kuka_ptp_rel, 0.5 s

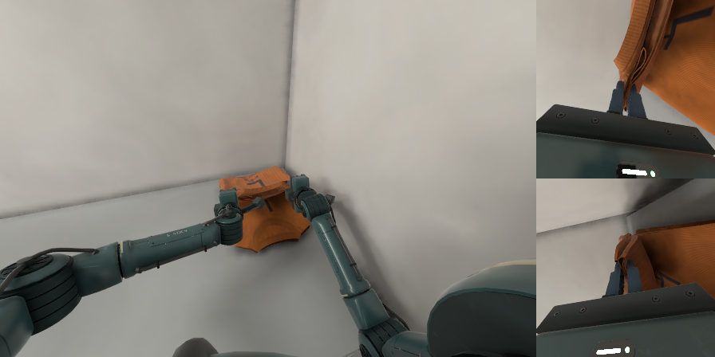R joints 14 7 -1 100 -4 -45 100, 619 -280 141, 93 -11 -36, -36 1 -93, 8. L joints 67 6 -96 78 -4 -64 7, 619 -65 140, 92 -14 -36, -36 0 -93, 9. Torso joints 414. Base. Head -18 36. Camera 113 -27 578, 77 -25 -59, -31 -95 0

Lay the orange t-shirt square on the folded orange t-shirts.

R: PTP_REL {A1 -5.82, A2 0.30, A3 0.63, A4 3.62, A5 0.86, A6 -0.12, A7 -0.56}
R: GRIP(6.0)
L: PTP_REL {A1 -3.21, A2 -0.08, A3 -0.89, A4 2.82, A5 -1.02, A6 -4.24, A7 0.80}
L: GRIP(5.3)
